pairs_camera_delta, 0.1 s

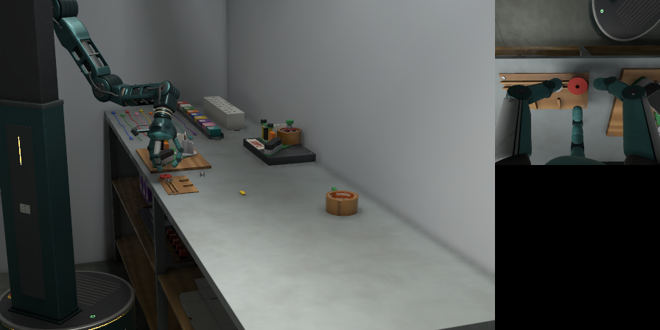R -284 -3 2477, 0 96 27, 22 -27 94, 57, tips 0 -37 152, 32 19 152, -32 18 152. Base. Camera 1526, 0 -96 -27

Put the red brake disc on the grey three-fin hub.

position x=+0 y=+16 z=+4 rotation rx=+0.1 ry=-0.1 rz=+0.0 grip=+1 thumb thumb_x=+0 thumb_y=+0 thumb_z=+0 index index_x=+0 index_y=+0 index_z=+0 middle middle_x=+0 middle_y=+0 middle_z=+0 | base forward=+0 left=+0 turn_left=+0.0
